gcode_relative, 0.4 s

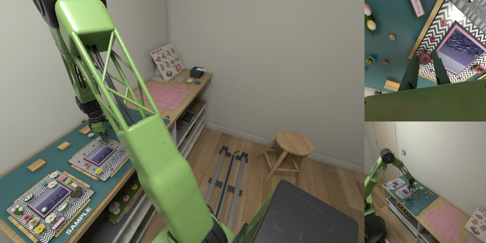R 725 -39 49, 0 0 -100, -88 47 0, 30. Base. Camera -2 131 671, 52 -58 -63, -74 -67 0

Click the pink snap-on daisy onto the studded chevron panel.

G91 G1 X-0.1 Y0.1 Z-9.1 A0.0 B0.0 C0.0 S23.6
